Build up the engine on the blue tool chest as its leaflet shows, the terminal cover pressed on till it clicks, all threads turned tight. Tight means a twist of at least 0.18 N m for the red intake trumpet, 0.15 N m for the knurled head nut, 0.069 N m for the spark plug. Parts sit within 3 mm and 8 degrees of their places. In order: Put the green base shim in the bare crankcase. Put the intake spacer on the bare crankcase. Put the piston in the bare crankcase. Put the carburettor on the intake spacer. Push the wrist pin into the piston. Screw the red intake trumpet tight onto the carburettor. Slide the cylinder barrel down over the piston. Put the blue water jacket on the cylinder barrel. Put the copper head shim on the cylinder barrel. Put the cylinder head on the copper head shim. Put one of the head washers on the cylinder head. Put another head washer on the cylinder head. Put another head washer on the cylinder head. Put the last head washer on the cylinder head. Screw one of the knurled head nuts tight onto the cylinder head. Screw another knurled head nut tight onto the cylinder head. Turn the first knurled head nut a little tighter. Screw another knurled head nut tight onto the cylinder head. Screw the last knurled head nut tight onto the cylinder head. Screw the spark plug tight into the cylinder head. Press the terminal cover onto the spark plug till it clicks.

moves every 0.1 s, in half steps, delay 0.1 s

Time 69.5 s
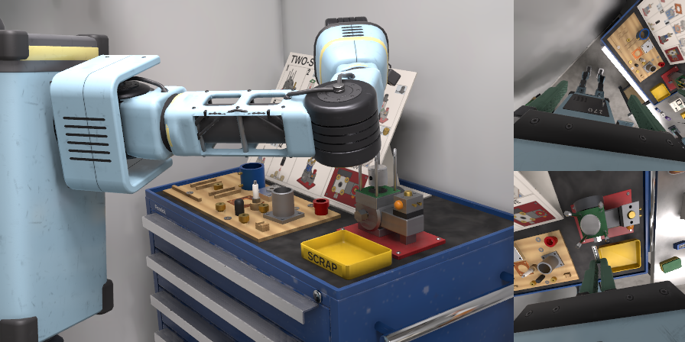C517 R536602587500600500555500417007e526565513 L425524648499600500592501462110e357495626

hold
hold
hold
hold
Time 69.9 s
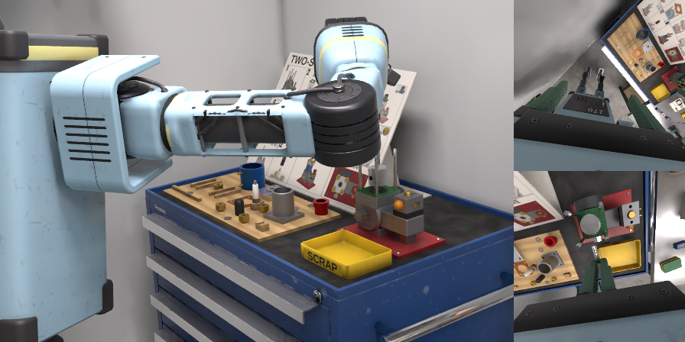C517 R536602587500600500555500417007e526565513 L425524648499600500592501462110e357495626

hold
hold
hold
hold
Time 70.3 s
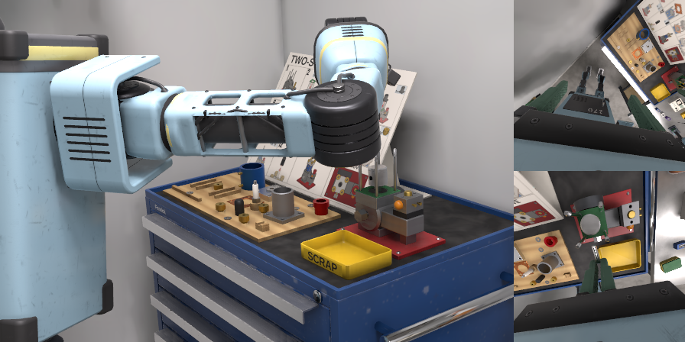C517 R536602587500600500555500417007e526565513 L425524648499600500592501462110e357495626

hold
hold
hold
hold
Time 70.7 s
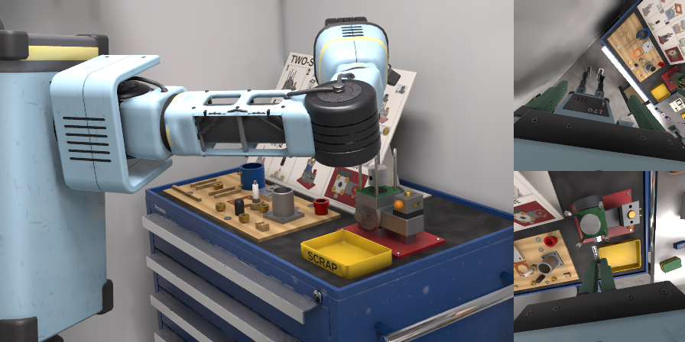C517 R536602587500600500555500417007e526565513 L425524648499600500592501462110e357495626

hold
hold
R501516502
R501534502
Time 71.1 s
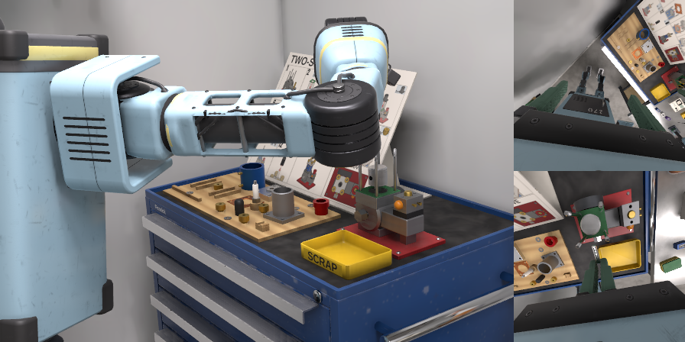C517 R536602587500600501555500417007e526565513 L425524648499600500592501462110e357495626

R502542499
R504538500
R505526502
R507514505
